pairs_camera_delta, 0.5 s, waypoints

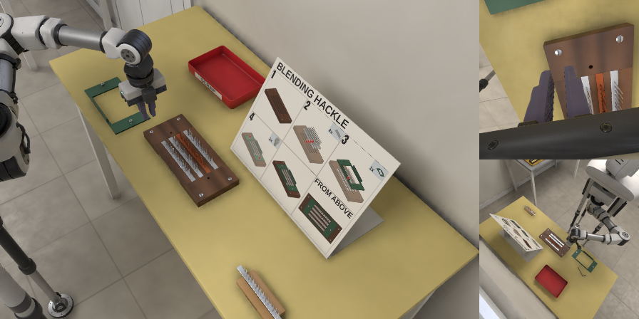R -252 -128 1268, -1 62 78, 82 -44 37, 14. Base. Camera 1008, 0 -63 -78

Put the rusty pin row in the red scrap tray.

position x=+116 y=+66 z=-33 rotation rx=+0.0 ry=+0.3 rz=-0.2 grip=+3 | base forward=+0 left=+0 turn_left=+0.0
